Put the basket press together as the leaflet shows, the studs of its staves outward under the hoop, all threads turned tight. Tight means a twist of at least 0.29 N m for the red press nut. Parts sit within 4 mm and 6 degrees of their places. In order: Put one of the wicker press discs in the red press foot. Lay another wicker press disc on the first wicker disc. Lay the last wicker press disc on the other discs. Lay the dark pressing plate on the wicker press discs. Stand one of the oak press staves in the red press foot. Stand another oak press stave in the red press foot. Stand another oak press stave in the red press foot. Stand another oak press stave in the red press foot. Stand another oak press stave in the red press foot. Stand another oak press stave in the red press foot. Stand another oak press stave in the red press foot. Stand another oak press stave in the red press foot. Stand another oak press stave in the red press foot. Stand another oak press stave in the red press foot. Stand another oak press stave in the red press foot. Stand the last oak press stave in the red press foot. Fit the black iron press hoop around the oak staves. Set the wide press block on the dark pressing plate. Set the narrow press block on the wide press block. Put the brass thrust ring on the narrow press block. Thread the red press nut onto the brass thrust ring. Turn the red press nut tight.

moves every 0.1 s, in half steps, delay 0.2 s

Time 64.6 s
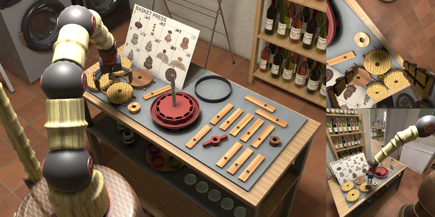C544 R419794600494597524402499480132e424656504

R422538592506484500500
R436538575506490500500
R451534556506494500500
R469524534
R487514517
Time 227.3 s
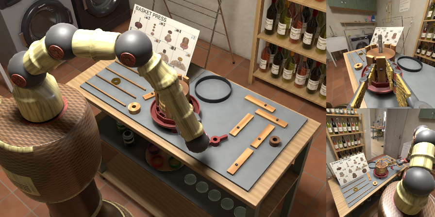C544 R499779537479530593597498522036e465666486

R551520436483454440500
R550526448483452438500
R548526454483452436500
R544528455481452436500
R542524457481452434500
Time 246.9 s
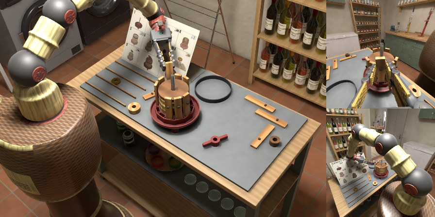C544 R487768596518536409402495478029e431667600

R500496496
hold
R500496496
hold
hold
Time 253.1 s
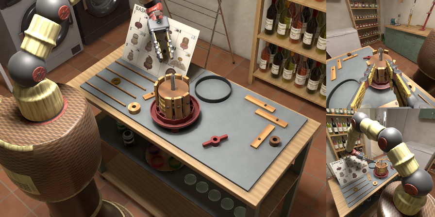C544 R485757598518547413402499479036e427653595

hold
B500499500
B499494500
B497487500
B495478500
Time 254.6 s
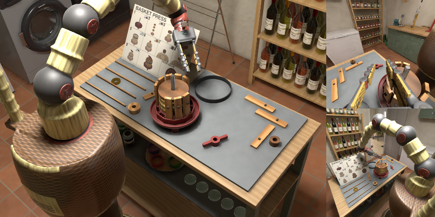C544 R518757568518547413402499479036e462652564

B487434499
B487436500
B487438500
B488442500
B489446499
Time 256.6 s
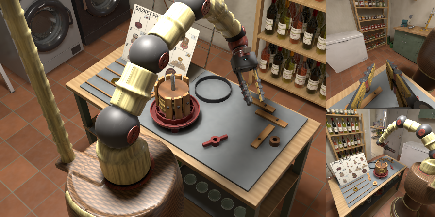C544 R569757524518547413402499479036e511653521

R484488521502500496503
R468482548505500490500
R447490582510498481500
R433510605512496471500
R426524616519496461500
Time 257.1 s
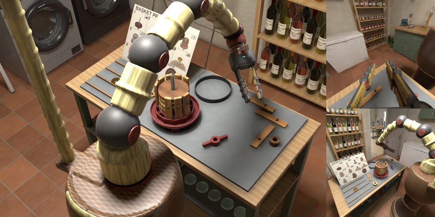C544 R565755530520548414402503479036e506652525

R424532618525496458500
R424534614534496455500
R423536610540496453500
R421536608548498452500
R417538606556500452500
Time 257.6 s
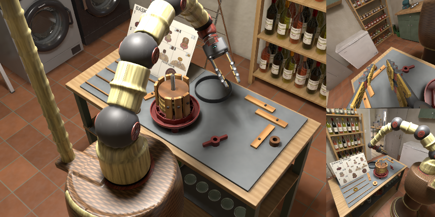C544 R546763560541554426411541481039e487657537

R413540603566502455500
R410542597571504462500
R408540589579506470500
R405540579582508479500
R398542568583512489500
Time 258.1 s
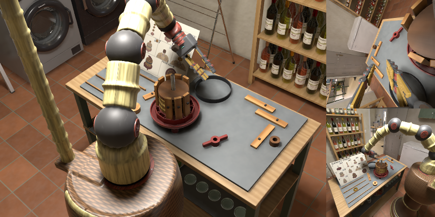C544 R524773586563564456434574514039e467656540

R391544559582516501500
R384548547581518513500
R377550536576520522500
R370556518566522529500
R369556503556524533500
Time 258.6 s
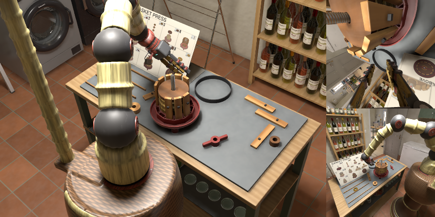C544 R496785602563578498443547567039e452651534

R377558488542522531500
R387558479530516529500
R412554477518510522500
R440546479509506515500
R469530483
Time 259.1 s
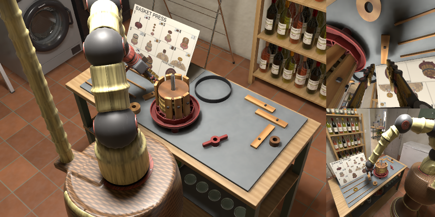C544 R465800602545587521451504587039e441654529

R487518489
R496504496502500502500
hold
hold
hold
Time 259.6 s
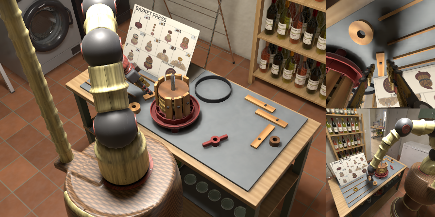C544 R459807600541588522453500588039e439656529

hold
hold
hold
R504496496
hold
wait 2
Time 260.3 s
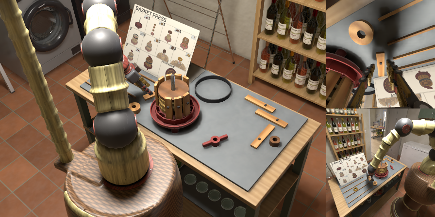C544 R460807600541588522453500588039e440656529

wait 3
R500516498
R500534500
R500540498
R500528500
R500512498
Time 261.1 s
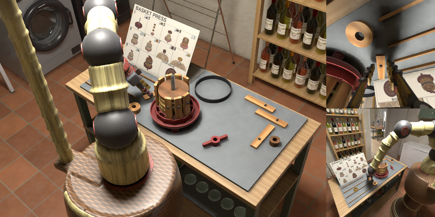C544 R459812600541588522453500588039e439661531

R500502494500500500500
hold
R502500496500500500481
Re497508516
hold
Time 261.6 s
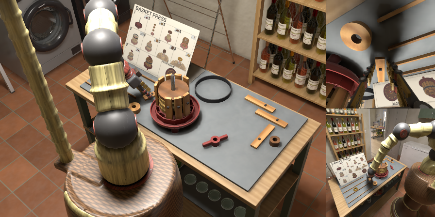C544 R459814600541588522453499588039e439663531

R502502496
hold
hold
hold
hold
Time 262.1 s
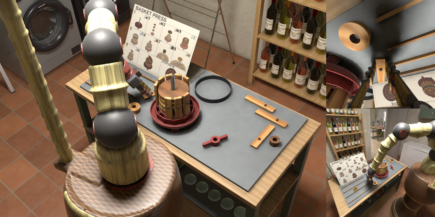C544 R459814601541588523453499588029e439663532

hold
hold
hold
hold
R503472492
R501442490494498498500
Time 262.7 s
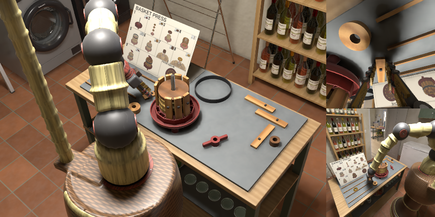C544 R459814601541588523453499588029e439663532

R495420484483482493500
R493422467465468487500
R489428457451456482500
R488434453443450481500
R486444451441448481500
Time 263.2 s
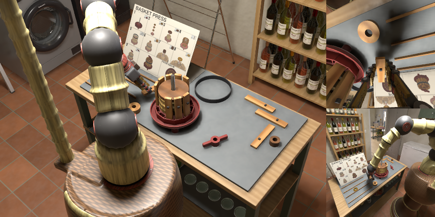C544 R458800596543589515441515579029e438649529

R488450451441448479500
R490452453441448479500
R493456457441448479500
R495460461441448479500
R495462465441446479500
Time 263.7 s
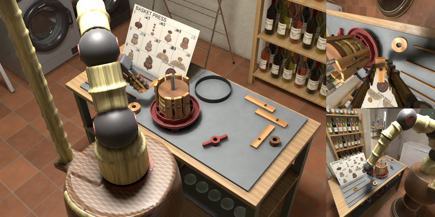C544 R455788585556583495421555528029e431645529

R495464467441446481500
R497466468443448481500
R496466470443448479500
R498468470443448479500
R498470472443448479500
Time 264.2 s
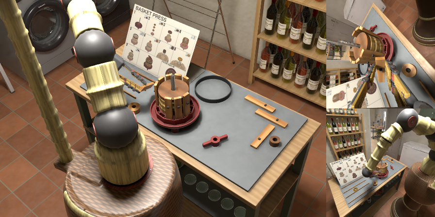C544 R454780577573567487434565461029e422647529

R498470472443448479500
R498470470443448479500
R499470468443448481500
R501470466443448481500
R503468462445448481500
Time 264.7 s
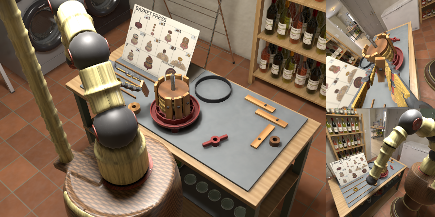C544 R453773570588548497475540412029e413647526

R506470454449452482500
R512474453453458484500
R531490466469472489500
R543506489486488495500
R540512501
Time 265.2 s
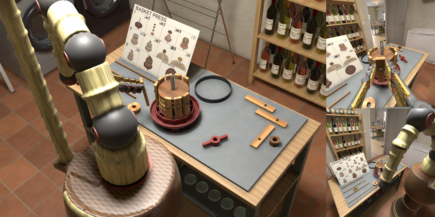C544 R455766561592537517519497402029e410642519

R524506504
hold
R500496494
hold
hold
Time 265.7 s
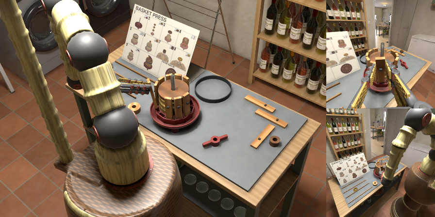C544 R462768561592536518521494402029e412643521

hold
hold
hold
hold
R508506495500500498500
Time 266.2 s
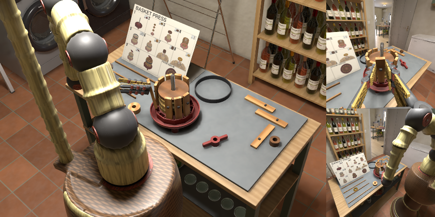C544 R462769561592536518521494402029e413643521

R515516493
R515518493
R508512497500500500500
R504508498
R504506498
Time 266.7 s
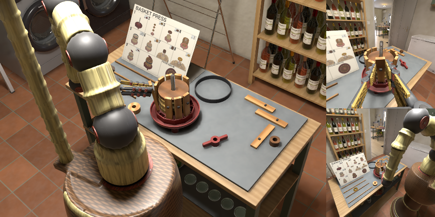C544 R464772560592535517521494402029e413647523

hold
hold
R502498496
hold
R500496496
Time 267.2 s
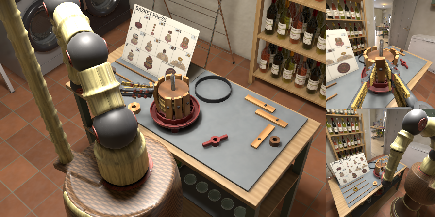C544 R464773561592535517521494402029e413648524

R498496500
R494496502
R492496503
R492496501
R498498500
R502502498502500504500
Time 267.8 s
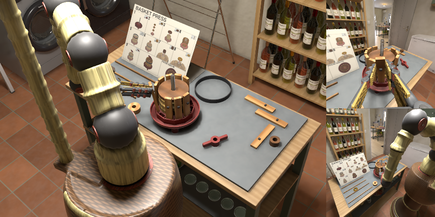C544 R463773561592535517521493402029e412648524

R506502497501500508500
R510502495503500510500
R512502495503500508500
R510502495503500508500
R508502495502500506500
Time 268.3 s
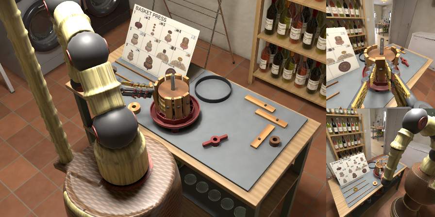C544 R464774561590540518521496402029e414646523

R509504493502500506500
R511506493503500506500
R511508493502500506500
R508508495502500504500
R504508494500500502500
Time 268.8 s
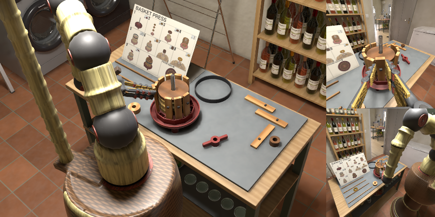C544 R466776560588545518521499402029e417644523

R502508496
R502508496
R502508496
hold
hold
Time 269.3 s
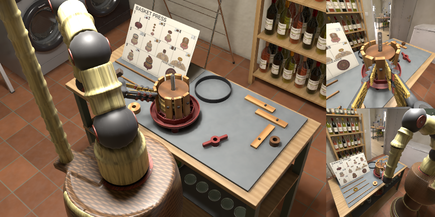C544 R467779560587545518521500402029e417646524

hold
R502498496500500500510
R502498496500500500507
hold
hold
hold
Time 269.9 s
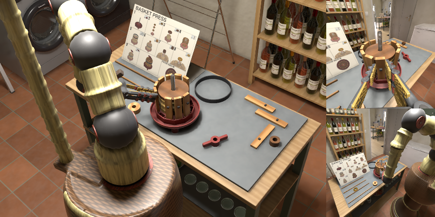C544 R467779560587546518521500402030e417646524

hold
hold
R500496496
hold
hold
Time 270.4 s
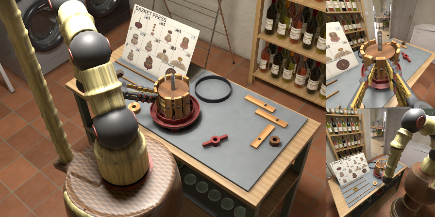C544 R467779560587546518521499402036e417646524

hold
R473486492500500500503
R452478478500502502500
R463476437500514506500
R503486394499528512500
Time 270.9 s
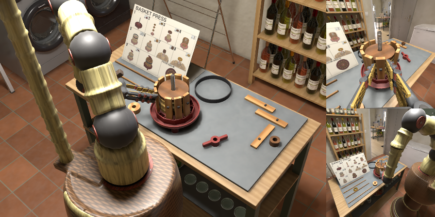C544 R464778559587546518521499402036e414644522

R546498375498546522500
R574508382500560528500
R590514401503570532500
R593518419507574535500
R589518439513576535500
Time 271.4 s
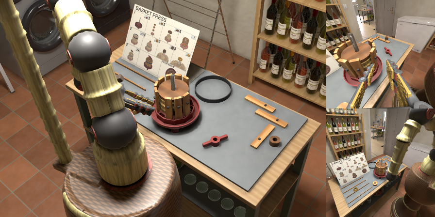C544 R470777535580559490487500401039e428634518

R588518449517576532500
R588518459522574528500
R589518467524574526500
R592518477528572522500
R596520484533572519500
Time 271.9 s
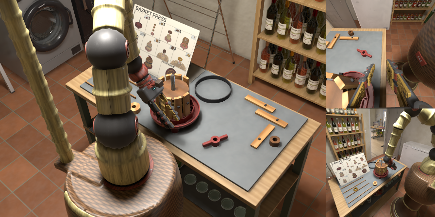C544 R493783522541581459430500429039e465627516

R599522486535570515500
R603522490537570511500
R611522495538572505500
R617524497536572499500
R622526500535570495500
